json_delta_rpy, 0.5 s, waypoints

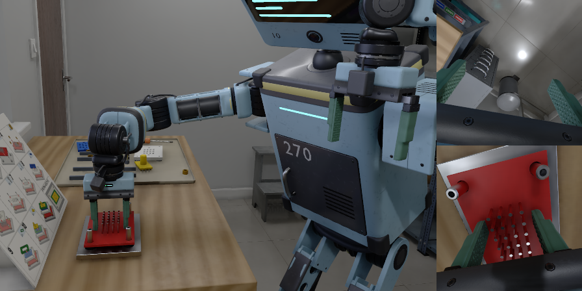R 554 -220 45, -1 0 -100, 91 -42 -1, 58. L 332 277 338, 0 0 -100, 0 100 0, 110. Base. Camera 898 630 491, -59 -76 -26, -80 60 5

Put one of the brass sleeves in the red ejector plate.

{"right": {"position": {"x": -6.7, "y": -17.0, "z": 39.0}}, "left": {"position": {"x": -0.1, "y": 0.1, "z": 0.0}}}
